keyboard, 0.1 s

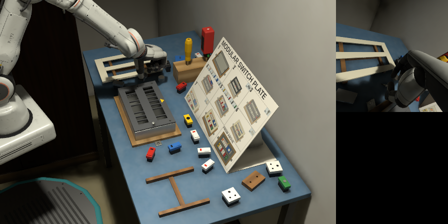R -91 1107 1447, 2 100 4, 48 -5 87, 4, tips 24 48 155, 25 85 157, 9 61 106, -14 57 94, -30 56 85. Base. Camera 1155, 0 67 74, 100 1 0

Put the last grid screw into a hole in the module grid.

> f3 x1
